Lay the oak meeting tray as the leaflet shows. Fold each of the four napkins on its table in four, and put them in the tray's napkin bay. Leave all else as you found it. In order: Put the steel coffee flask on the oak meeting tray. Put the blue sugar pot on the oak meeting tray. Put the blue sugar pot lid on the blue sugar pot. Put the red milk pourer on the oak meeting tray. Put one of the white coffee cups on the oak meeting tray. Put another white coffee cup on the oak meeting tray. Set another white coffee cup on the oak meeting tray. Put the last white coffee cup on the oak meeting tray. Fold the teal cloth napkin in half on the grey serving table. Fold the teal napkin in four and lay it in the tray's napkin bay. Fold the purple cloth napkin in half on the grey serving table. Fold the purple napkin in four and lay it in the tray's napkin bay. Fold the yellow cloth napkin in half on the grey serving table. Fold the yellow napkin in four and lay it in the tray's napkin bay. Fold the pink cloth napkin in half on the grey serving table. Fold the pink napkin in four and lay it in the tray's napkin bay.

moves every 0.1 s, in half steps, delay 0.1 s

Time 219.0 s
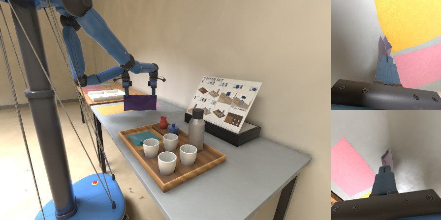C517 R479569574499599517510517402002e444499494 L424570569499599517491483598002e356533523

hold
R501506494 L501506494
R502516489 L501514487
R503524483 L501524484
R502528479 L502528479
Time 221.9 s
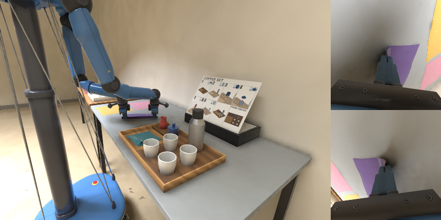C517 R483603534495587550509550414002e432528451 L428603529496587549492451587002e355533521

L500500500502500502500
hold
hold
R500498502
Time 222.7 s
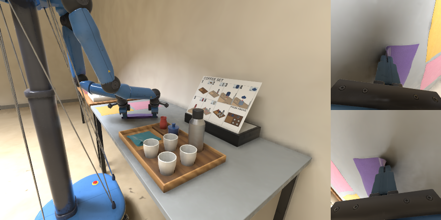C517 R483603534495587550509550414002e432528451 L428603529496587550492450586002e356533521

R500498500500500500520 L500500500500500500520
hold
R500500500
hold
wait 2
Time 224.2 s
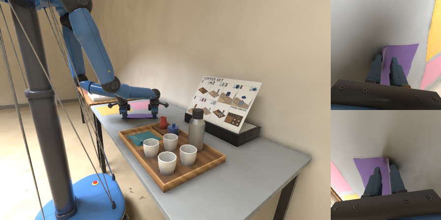C517 R483603534495587550509550414022e432528451 L428603529496587550492450586022e356533521

R500494492 L500494492
R501486484 L501488484
R503480475 L501480475
R503474469498502500503 L502474471498500500503
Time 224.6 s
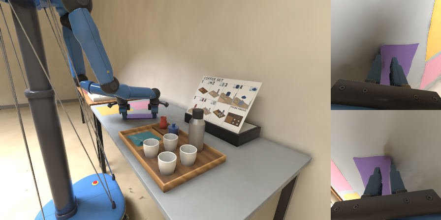C517 R484600531495587550509550414022e430529449 L428600526496587550492450586022e356533521

R501470467496506501500 L504470479496506499500
R498466474494512499507 L503466495494512499507
R495464485488520501500 L503464522488518501500
R491462496482524500505 L503464542484524499511
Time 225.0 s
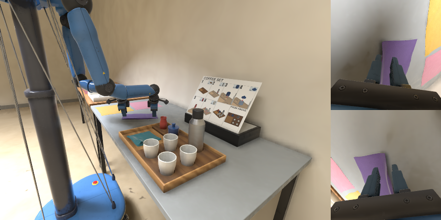C517 R483594526499589546503546411029e427531445 L429594524499589546498454589029e354533521

R490464500482528500500 L505464550482528500500
R490466500482530502503 L507466550482530502504
R487470499484530503500 L508470547484530503500
R487474497484530503500 L512474545486530503500
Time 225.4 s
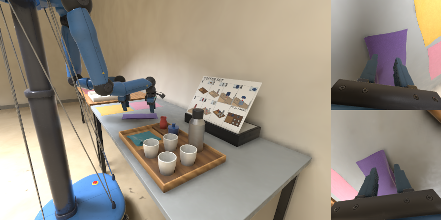C517 R481585525507595532480532408037e424531446 L430586536507595531520468593037e346533522

R482480494487530505500 L513478542489530504500
R483484496489530504503 L515484542491532504500
R480490494491532504500 L516488537493532504500
R478492494491532504500 L518492535493532504503
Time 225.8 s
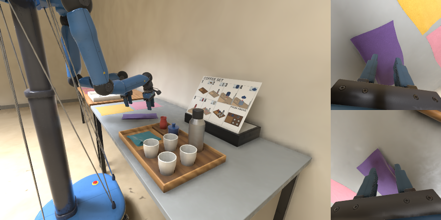C517 R477582524510597522460524411040e424531447 L433582544510597521540476589037e348533521

R478496494491532504500 L517496533493534504500
R479498496493532506500 L519498531495534505500
R477500497495532505500 L520500526495532505500
R477500497495534505500 L522500526495532505500
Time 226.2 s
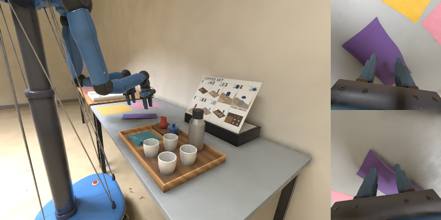C517 R472581523511599513436517425040e423531448 L438581552511599512564483575040e355533522

R475502499495534505500 L522500524495534505500
R476500501495532505500 L523498522497534505500
R474500503495532505500 L523498520497532505500
R475500505495532507500 L523500520495532507500
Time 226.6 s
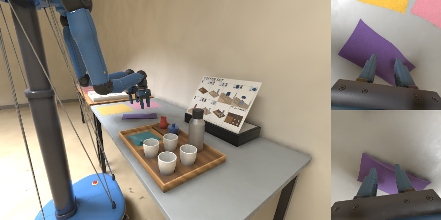C517 R467581523510599507421512441040e422531449 L442581557510599507580488559040e361533524

R475500507497532507500 L522500516495532507500
R475498509497532507500 L522498516497532505500
R475500509497534507500 L521498514499534506500
R476500511497534507500 L521500512499534506500
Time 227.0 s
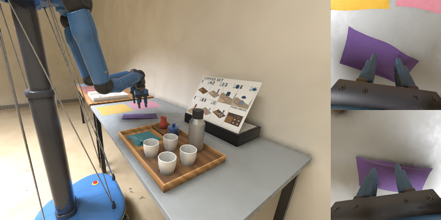C517 R461581525506600502406506465040e422530453 L448581561506600502594494534040e371531529

R478498513497532507500 L520500508497532507500
R481498514499528506500 L518498506497528507500
R482500512499522506500 L513498505499522504500
R487500507499516504500 L509500504500516502500
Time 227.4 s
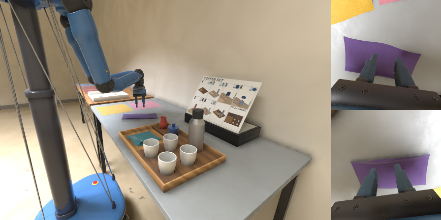C517 R456581528501600500401501486040e423529456 L452581563501600499599499513040e378529532

R495500503500508502500 L504500501500508502500
hold
hold
hold
R500508502 L500508498
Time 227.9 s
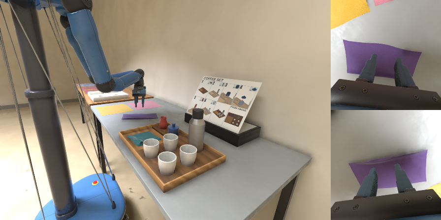C517 R456581528500600500401500490040e423529456 L452581563500600500600500509040e379529532

R499520504 L499520496
R498534509500498500500 L498536492500498500500
R496546511 L496546489
R495552513500498500500 L495552487500498500500
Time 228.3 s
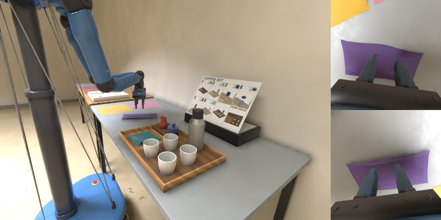C517 R456587530500600499401500489040e423528457 L452587561500600499599500510040e378529532

R494552511500496500500 L495552487500496500500
R498542509 L496544491
R499532506 L499534494
R498526502 L500526498
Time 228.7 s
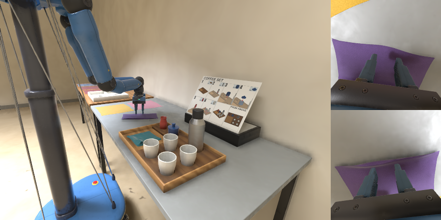C517 R455597532500600499401500487040e424528459 L451597559500600499599500512040e377529531

R498524500 L500524498
R500524500 L500524498
R500524500 L500522500
R500522500 L500520500
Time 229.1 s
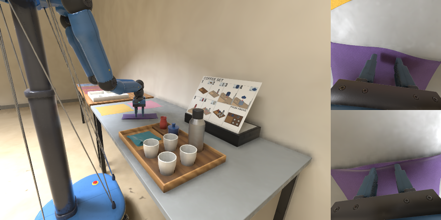C517 R455603532500600499401500487040e424527461 L451603559500600499599500512040e378529531

R500518500 L500518500
R500510500 L500510500
L500502500
L500502500500500500497
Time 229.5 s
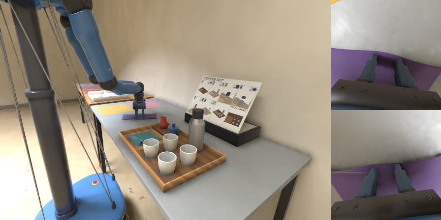C517 R455607533500600499401500487040e425527462 L451607559500600499599500512040e379529531

L500500500500500500496
L500500500500500500509
hold
hold
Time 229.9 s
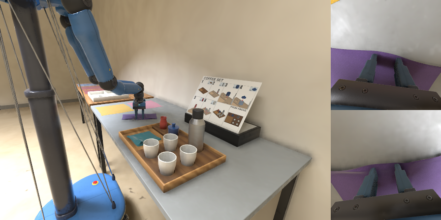C517 R455607532500600500401500487040e425527462 L451607559500600500599500512036e379529531

hold
hold
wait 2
R500502500500500500490 L500502500500500500490
R500502500500500500490 L500502500500500500490
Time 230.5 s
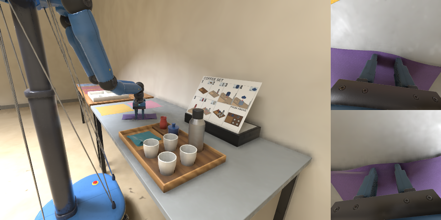C517 R455607532500600500401500487040e425527462 L451607559500600500599500512039e379529531

R500502500500500500490 L500502500500500500490
L500502500500500500490
hold
R500502500500500500497
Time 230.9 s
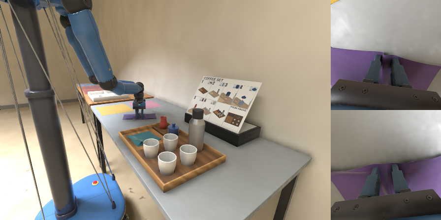C517 R455607532500600500401500487030e425527462 L451607559500600500599500512026e379529531

hold
hold
R500502500500500500490 L500502500500500500490
R500502500500500500490 L500502500500500500490
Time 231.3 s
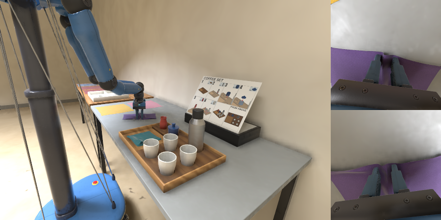C517 R455607533500600500401500487021e425527462 L451607559500600500599500512019e379529531

R500502500500500500497 L500502500500500500497
hold
hold
L500502500500500500508
R500502498500500500497
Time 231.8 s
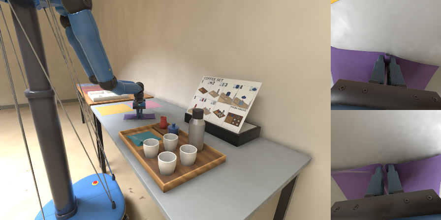C517 R455607533500600500401500487015e425527462 L451607559500600500599500512013e379529531

hold
R500502500500500500494 L500502500500500500493
R500502500500500500494 L500502500500500500493
L500502500500500500493
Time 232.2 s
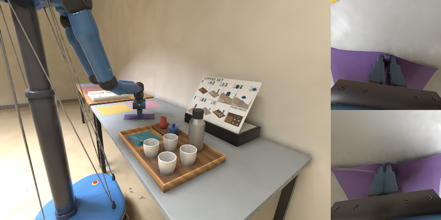C517 R455606533500600500401500487005e424527462 L451607559500600500599500512014e379529531

hold
L498502500500500500495
L498502500500500500495
L500502500500500500495
hold
